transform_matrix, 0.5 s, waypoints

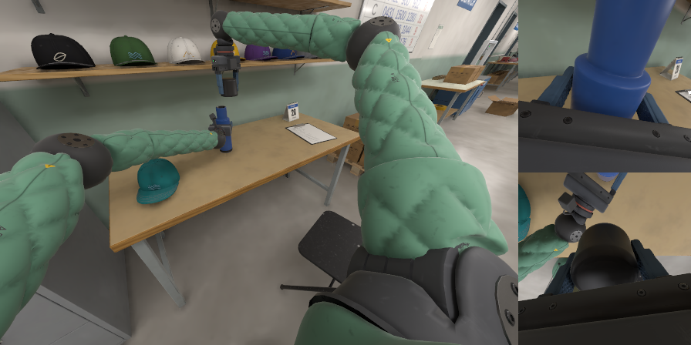R 874 -425 359, 0 0 -100, 21 -98 0, 72. L 1023 -445 159, 82 -57 0, -57 -82 1, 78. Camera 135 -58 508, 66 -47 -59, -58 -81 0
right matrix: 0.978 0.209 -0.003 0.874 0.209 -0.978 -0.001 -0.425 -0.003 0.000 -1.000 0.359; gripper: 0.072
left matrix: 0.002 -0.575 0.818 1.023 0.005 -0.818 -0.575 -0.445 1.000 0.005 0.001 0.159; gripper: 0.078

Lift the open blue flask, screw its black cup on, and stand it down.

right matrix: 0.978 0.209 -0.004 0.875 0.209 -0.978 -0.001 -0.425 -0.004 0.000 -1.000 0.358; gripper: 0.063
left matrix: 0.002 -0.575 0.818 1.023 0.001 -0.818 -0.575 -0.446 1.000 0.002 -0.001 0.162; gripper: 0.062
